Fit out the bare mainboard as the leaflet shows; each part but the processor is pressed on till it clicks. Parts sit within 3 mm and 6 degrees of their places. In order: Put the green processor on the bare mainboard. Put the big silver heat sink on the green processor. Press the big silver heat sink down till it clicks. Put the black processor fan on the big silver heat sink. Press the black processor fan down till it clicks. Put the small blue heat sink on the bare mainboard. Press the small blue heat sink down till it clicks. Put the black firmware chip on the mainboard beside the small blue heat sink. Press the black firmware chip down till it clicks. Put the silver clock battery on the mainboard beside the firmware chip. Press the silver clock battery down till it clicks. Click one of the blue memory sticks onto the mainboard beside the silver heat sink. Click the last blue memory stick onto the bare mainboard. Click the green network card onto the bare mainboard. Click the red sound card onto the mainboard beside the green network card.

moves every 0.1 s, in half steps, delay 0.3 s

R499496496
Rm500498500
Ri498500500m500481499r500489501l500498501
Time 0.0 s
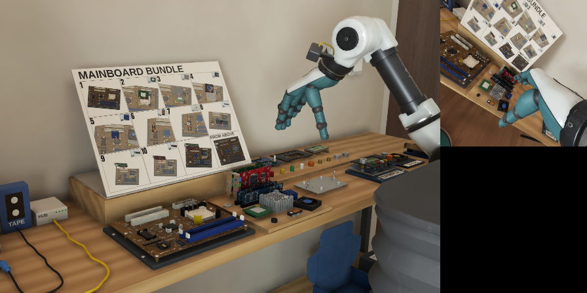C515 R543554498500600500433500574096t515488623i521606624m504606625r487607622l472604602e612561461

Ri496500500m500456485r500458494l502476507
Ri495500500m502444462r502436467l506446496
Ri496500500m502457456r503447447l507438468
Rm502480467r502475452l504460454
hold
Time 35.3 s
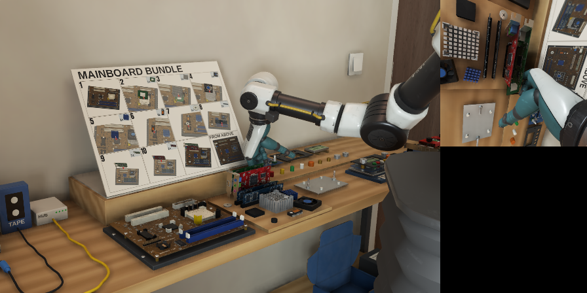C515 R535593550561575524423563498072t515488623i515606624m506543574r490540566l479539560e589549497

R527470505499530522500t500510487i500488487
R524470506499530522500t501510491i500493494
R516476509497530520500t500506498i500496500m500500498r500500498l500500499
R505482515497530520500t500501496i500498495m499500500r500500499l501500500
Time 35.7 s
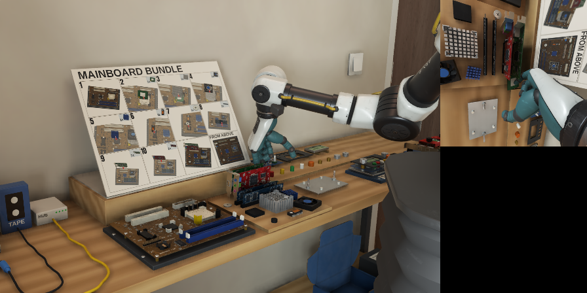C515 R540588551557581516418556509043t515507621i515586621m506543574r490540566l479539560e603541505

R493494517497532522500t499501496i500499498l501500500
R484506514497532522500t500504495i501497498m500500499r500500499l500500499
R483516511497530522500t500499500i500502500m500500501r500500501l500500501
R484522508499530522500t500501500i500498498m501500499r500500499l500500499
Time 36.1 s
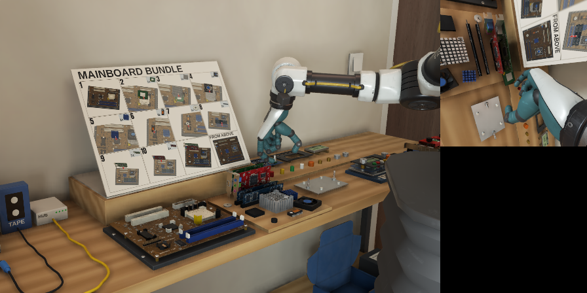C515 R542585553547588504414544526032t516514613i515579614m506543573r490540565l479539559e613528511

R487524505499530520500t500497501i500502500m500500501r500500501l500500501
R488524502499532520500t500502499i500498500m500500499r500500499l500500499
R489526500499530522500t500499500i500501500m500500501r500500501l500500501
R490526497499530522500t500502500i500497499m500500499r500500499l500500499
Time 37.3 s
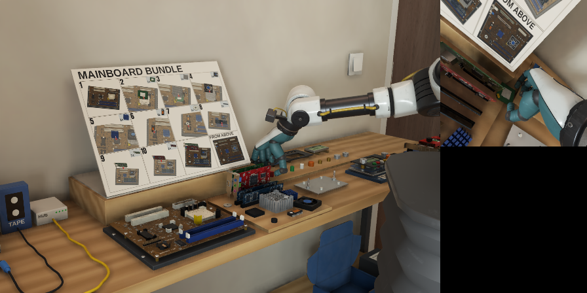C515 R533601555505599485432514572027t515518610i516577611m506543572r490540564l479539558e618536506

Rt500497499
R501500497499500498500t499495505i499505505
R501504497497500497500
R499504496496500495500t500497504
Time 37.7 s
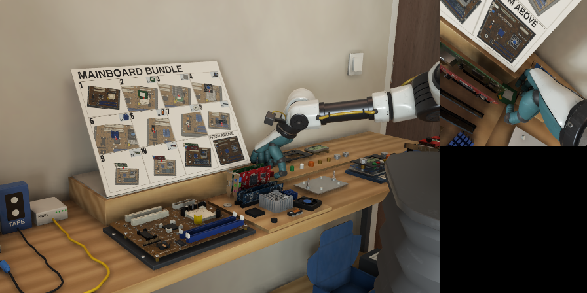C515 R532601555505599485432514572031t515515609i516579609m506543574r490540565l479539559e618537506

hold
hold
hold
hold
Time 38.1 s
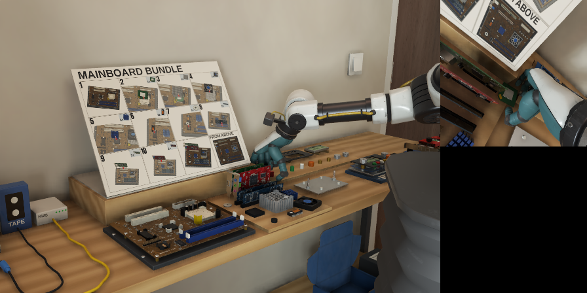C515 R532603555507598483432517571038t515511614i515583615m506543574r490540566l479539559e616539505

R501502497499500503500t500503497i501498499
R501506496t500504499i501495500m500500499r500500499l500500499
R501508496t500502497i501497495m500500501r500500501l501500500
R501508496t500501500i500498499m500501500r499500500l501500500
R499506498t500503500i500497500m500500498r500500499l500500499
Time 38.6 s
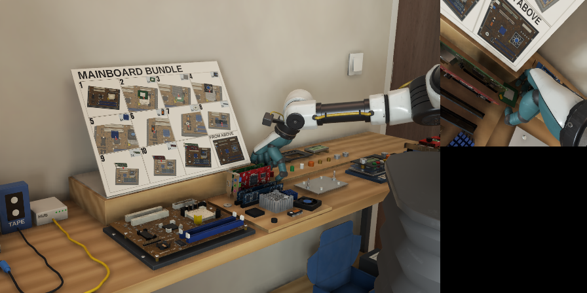C515 R532603555506598483432517571036t515512612i515582614m506543574r490540566l479539559e616539505

R499506498t500499500i499500500m500501500r500501500l500500501
R499504498t500502499i500497498m500500499r500500499l500500499
R501506497t500504499i501496497m500500497r500500497l500500498
R501504497t500506499i501495498r500500497l501500497
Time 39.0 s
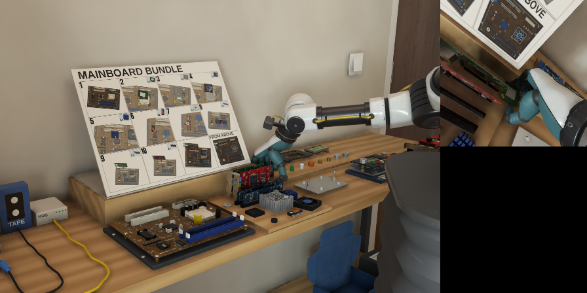C515 R532605554506598483432517571031t515515612i515578613m506544573r490540565l479539559e615541504

R501502496t500504499i500497499m500500497r500500497
R501502497t500502499i500499499m500500497r500500497l501501498
Rm500500497l500500498
Rr500501498l500501498
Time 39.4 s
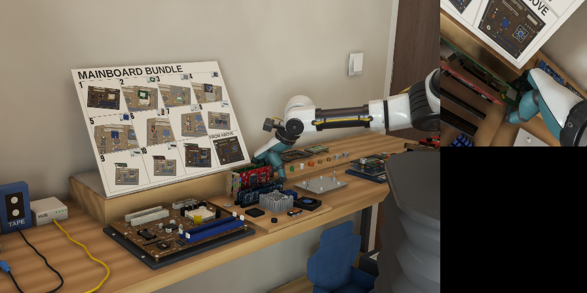C515 R532606554506598483432517571029t515516610i516576610m506544570r490540563l479539557e615541503

hold
Rl500501499
Rr499501499
Rm500500499
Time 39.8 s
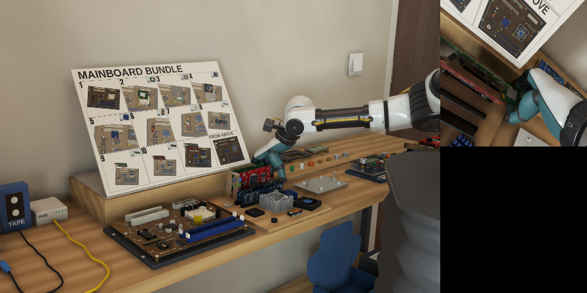C515 R532606554506598483432517571029t515516610i516576609m506544567r490541560l479540554e615541503

hold
Rr500501499l500500499
hold
Rm500500499
hold
Rr500500499
hold
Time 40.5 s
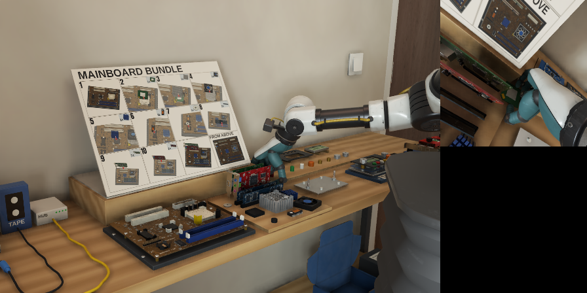C515 R532606554506598483432517571029t515516610i516576609m506544566r490542559l478541553e615541503

hold
hold
Rm500501499
Rl500501499
hold
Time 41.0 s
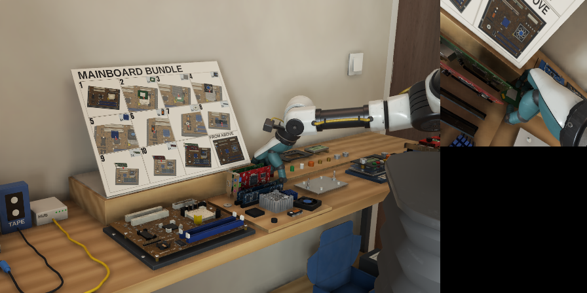C515 R532606554506598483432517571029t515516610i516576609m506544565r490542558l478541553e615541503

hold
hold
hold
hold
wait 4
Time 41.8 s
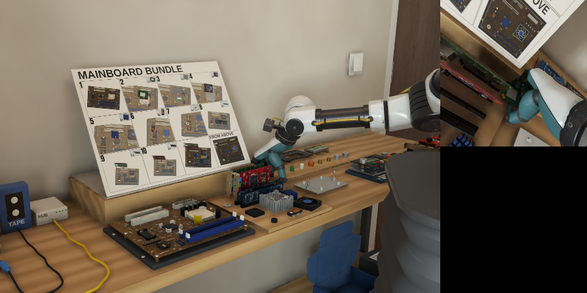C515 R532606554506598483432517571030t515516610i516576609m506545564r490542558l478542552e615541503

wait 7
Rm500500501l501499501
hold
hold
R501496497
R501492497
R503486497t501502499r500500501
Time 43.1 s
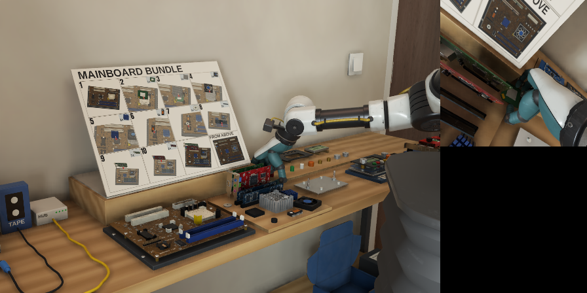C515 R532606554506598483432517571030t515516610i516576609m506545565r490542558l478541553e615541503

R504484499
R504482499501500502500t500503499i500498499m500500499r500500499l500501499
R501480497m500500498r500501498
R501480497
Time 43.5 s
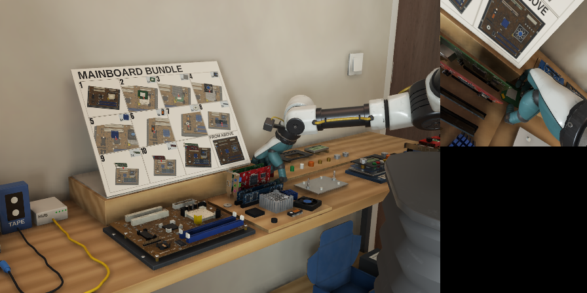C515 R533605554506598483432517571029t516517609i516576609m506545565r490542558l479541553e616539504

R501484497i500497499l500500499
R501488497m500500499
hold
Rr500500499
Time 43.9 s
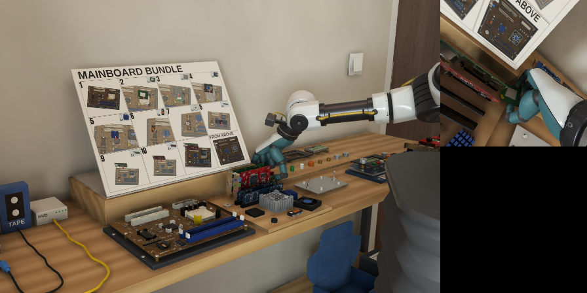C515 R533603554505598483432516571029t516517609i516577609m506545564r490543557l478542552e618537506

hold
hold
R504496499
R510496499502502499500
R518496496507502502500
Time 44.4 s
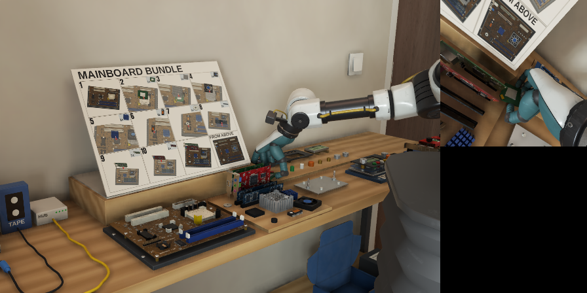C515 R533602554505598483432516571028t516517609i516576609m506545563r490543556l478541551e618535506

R521496493510504503500
R522496490512504504500
R521496486512504504500
R519498483514502503500
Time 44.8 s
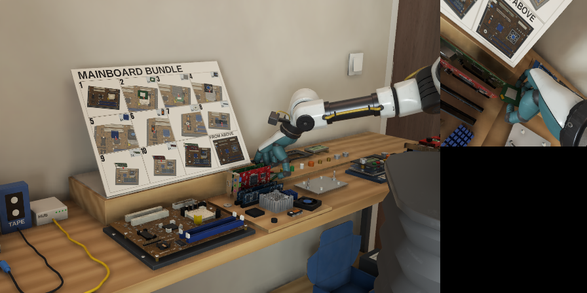C515 R536602554504599487433513573028t516517609i516576609m506545563r490543556l478541551e622531508

R517498481511502502500
R516496479511504502500
R516496479512504504500
R516498479512502504500
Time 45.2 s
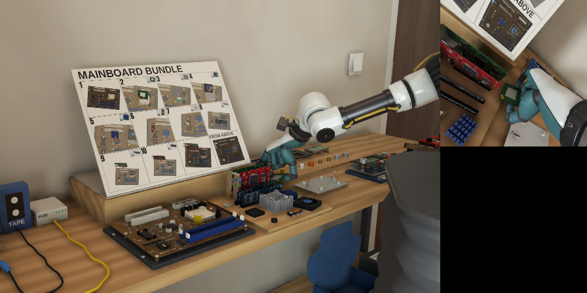C515 R540602552502600495434505575028t516517609i516576609m506545563r490543556l478541551e627523510

R516500479512502504500
R512502481512504504500
R512506485510504503500
R507506489507502502500
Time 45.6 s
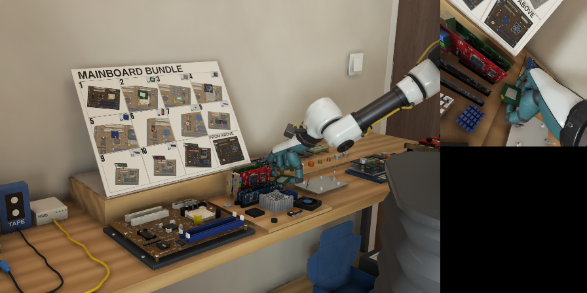C515 R543602548499600504435496576028t516517609i516576609m506545563r490543556l478541551e629515512

R504506494
R501506496
R499506498
R499504498
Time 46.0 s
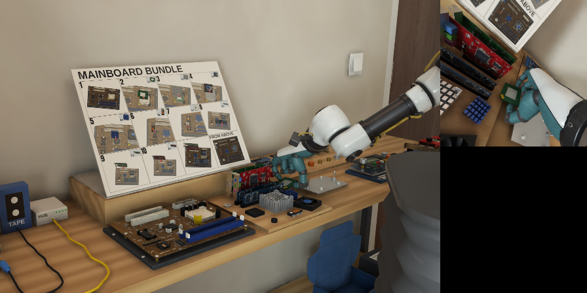C515 R545604546497600509437491577028t516517609i516576609m506545563r490543556l478541551e633522508

R499504498
R499502498
R499502498
R499500498
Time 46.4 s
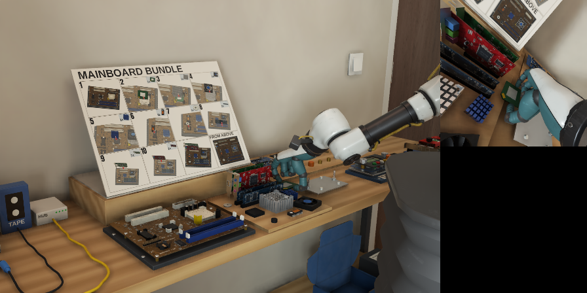C515 R545605546497600509437491577028t516517609i516576609m506545563r490543556l478541551e634526506

hold
hold
hold
hold
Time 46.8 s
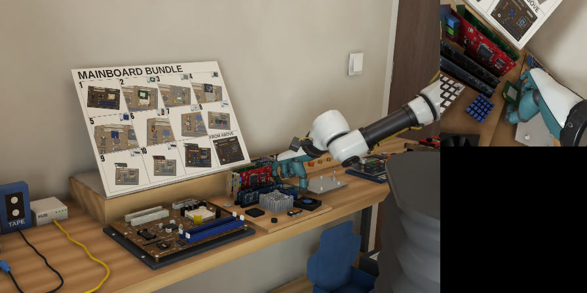C515 R545606546498600509437491577028t516517609i516576609m506545563r490543556l478541551e634528505

hold
Rt501502500
R497498499
hold
Rt501504497i501496497
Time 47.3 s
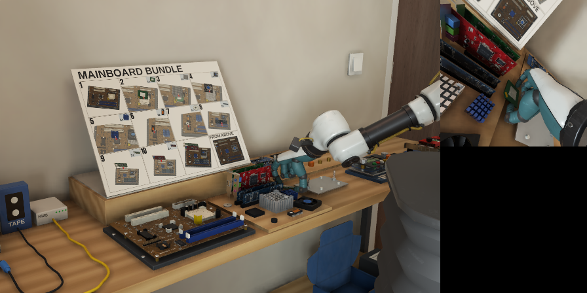C515 R545606546498600509437491577028t516517609i516576609m506545563r490543556l478541551e634528505

R499496498
Rt500504498
Ri500497500
Rt500498501i500502502m500499504r500498502l501499502
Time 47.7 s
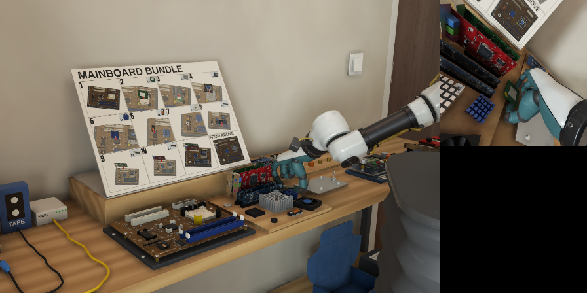C515 R545606546497600509437491577026t517518607i516574607m506545563r490543556l478541551e634529504

Rt499492504i498510507m500498507r500498506l500499503
Rt499488509i499512509m500498508r500500505l501497504
Ri499511509m500500506r500499503l500499505
Rt499495505i499511507m500501505r500500502
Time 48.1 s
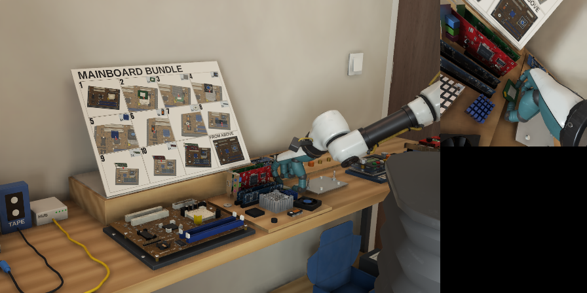C515 R544606546497600509437491577025t516519608i516574608m506544566r490541558l478540553e634529505

Rt497499502i499507504r500500502l500500503
Ri499500500r500500502
Rt498498502i500497499r500500502l501500502
R503504501t501498501r500500502
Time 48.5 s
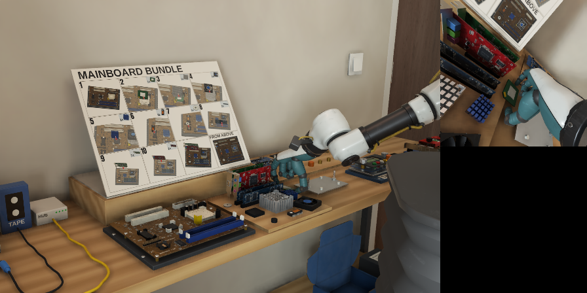C515 R544605546497600509437491577040t514511614i515587618m506544573r490541562l478539557e634528505

R503502501r500500502
R503500501t502497501
R502496499r500499501
R502490499t501497501
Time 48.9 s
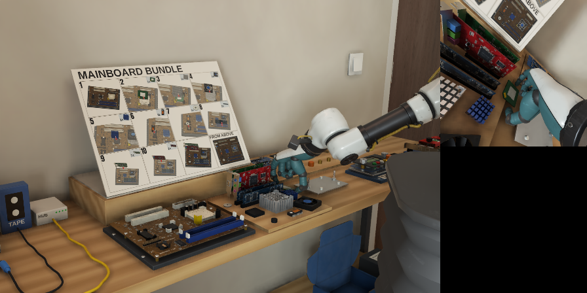C515 R544605546498600509437492577038t514511615i515584617m506544574r490541565l479539559e633527506

R502484499
R500478500t500499500
R499482496t499501500
Rt499501499
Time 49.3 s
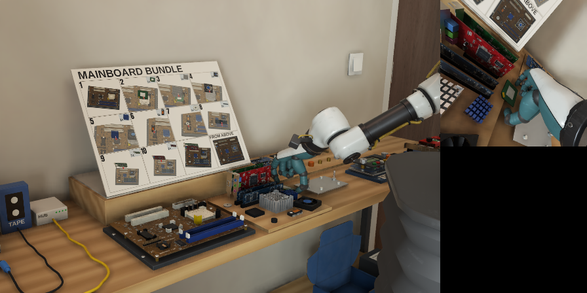C515 R545604547498600509437491577041t516508616i515584617m506544574r490540566l479539559e633522508

R499494496
hold
hold
hold
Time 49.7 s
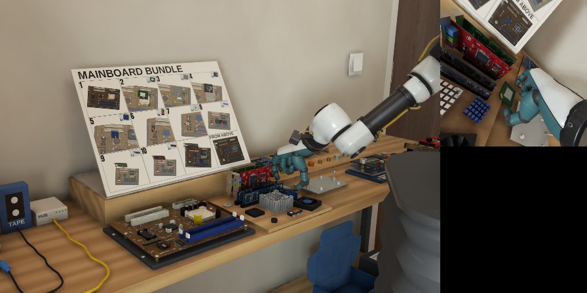C515 R544602546497600509437491577040t515509615i515584617m506544574r490540566l479539559e629513513

R498496501 B500501499
R492496501500498500500 B500502496
R482496502 B500505492
R473496503500496500500 B499507488
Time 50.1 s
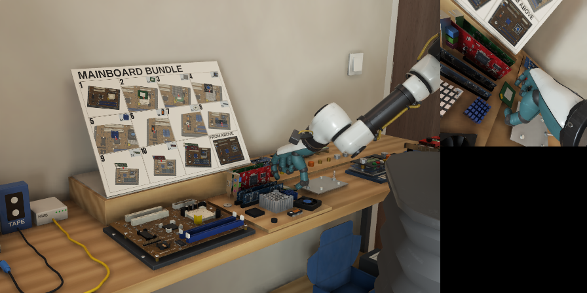C515 R544602546498600509437491577040t515509615i515584617m506544574r490540566l479539559e629513512

R467496501500492500500 B499509484
R463494503502492499500 B499510481
R460496506502492499500 B499511480
R456498507500492500500 B499512480
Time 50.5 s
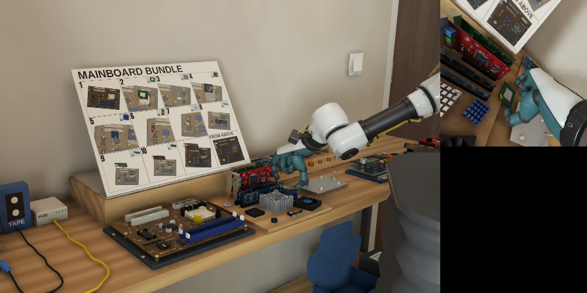C515 R544602546498600509437492577040t515509615i515584617m506544574r490540566l479539559e635528502

R456498507500490500500 B499512480
R458498507500492500500 B499511480
R462498507503492501500 B499510482
R469498507503494501500 B499509485
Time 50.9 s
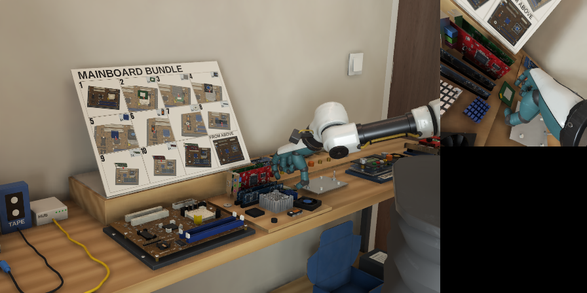C515 R545602546498600509437492577040t515509615i515584617m506544574r490540566l479539559e634541489

R476498504500496500500 B499507489
R484496502500498500500 B500504492
R492496501500498500500
hold
